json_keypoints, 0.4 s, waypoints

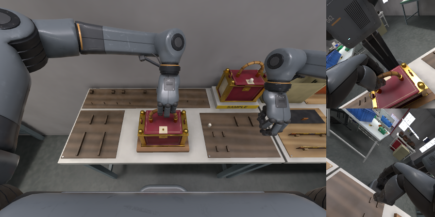R 356 -371 969, 0 0 -100, -100 0 0, 32, tips 16 23 124, 26 71 124, 6 71 125, -13 40 66. L 397 1 1001, 0 5 -100, 100 3 0, 1, tips 17 -38 123, 24 -57 125, 6 -55 125, -13 -41 65. Base. Head 0 55. Camera 122 0 1406, 57 0 -82, 0 -100 0
{"right": {"points": [356.8, -371.2, 1089.2, 382.4, -370.8, 969.1, 330.4, -371.0, 969.3], "thumb": [16.4, 22.6, 123.6], "index": [25.7, 70.9, 124.3], "middle": [5.6, 71.2, 124.9], "ring": [-13.1, 40.5, 66.5]}, "left": {"points": [396.9, -5.0, 1121.3, 408.0, 1.8, 1001.5, 386.6, 1.1, 1001.4], "thumb": [16.9, -38.1, 123.3], "index": [24.4, -57.2, 124.8], "middle": [5.6, -54.9, 124.8], "ring": [-13.2, -40.6, 65.0]}, "base": [0.0, 0.0, 0.000], "head": [-0.001, 0.960]}

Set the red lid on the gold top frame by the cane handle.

{"right": {"points": [356.7, -371.2, 1089.2, 382.3, -370.8, 969.1, 330.4, -371.0, 969.3], "thumb": [16.0, 22.5, 123.6], "index": [25.6, 71.4, 124.3], "middle": [5.6, 71.6, 124.8], "ring": [-13.3, 40.7, 66.4]}, "left": {"points": [397.1, -5.1, 1112.9, 407.5, 1.6, 993.1, 387.5, 1.0, 993.0], "thumb": [17.0, -39.7, 123.0], "index": [24.3, -56.5, 124.4], "middle": [5.6, -53.7, 124.5], "ring": [-13.2, -40.6, 65.1]}, "head": [0.001, 0.960]}
